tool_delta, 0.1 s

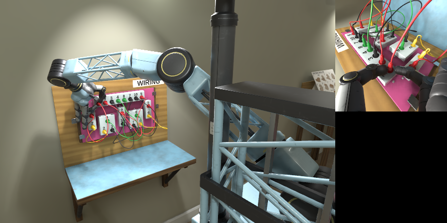R -342 281 1068, 23 64 73, -57 70 -43, 16, tips 0 -20 158, 30 125 157, 0 19 160, -30 118 163. Base. Camera 1342, 0 29 96, 100 1 0

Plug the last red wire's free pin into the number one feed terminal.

R507500499500500500501t500500500i500500501r500509492 B500500500
